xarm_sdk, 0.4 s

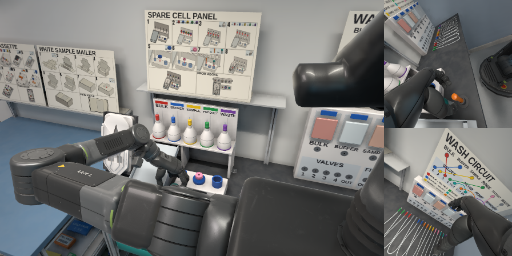R 449 -227 1345, 0 0 -100, 100 0 0, 96, tips 15 -12 123, 21 106 124, 4 106 125, -13 107 122, -28 104 102. L 341 399 940, -10 -3 -99, -37 93 0, 46, tips 15 -16 124, 24 -78 125, 6 -77 125, -10 -40 66, -22 -39 59. Base. Camera -209 125 1567, 80 28 -53, 32 -95 -2
right.set_servo_cartesian([448.7, -226.9, 1344.9, -179.7, -0.1, 90.0])
right.set_gripper_position(850)
right.move_thumb(15.0, -11.9, 123.1)
right.move_index(21.1, 105.6, 124.2)
right.move_middle(4.0, 106.2, 125.3)
right.move_ring(-12.5, 106.7, 121.6)
right.move_little(-28.2, 104.3, 102.2)
left.set_servo_cartesian([341.1, 399.1, 940.2, 179.8, -5.9, -158.3])
left.set_gripper_position(411)
left.move_thumb(15.4, -16.1, 124.5)
left.move_index(23.9, -77.8, 125.1)
left.move_middle(6.2, -77.3, 125.2)
left.move_ring(-10.3, -40.0, 66.0)
left.move_little(-21.7, -39.2, 59.4)
base.move(0.0, 0.0, 0.0)

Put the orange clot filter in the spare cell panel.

left.set_servo_cartesian([340.7, 398.5, 922.4, 180.4, -5.6, -158.4])
left.set_gripper_position(307)
left.move_thumb(15.4, -22.6, 124.5)
left.move_index(23.9, -71.6, 125.1)
left.move_middle(6.2, -70.1, 125.3)
left.move_ring(-10.3, -39.9, 65.9)
left.move_little(-21.4, -39.2, 59.5)
base.move(-0.3, -0.1, 0.0)
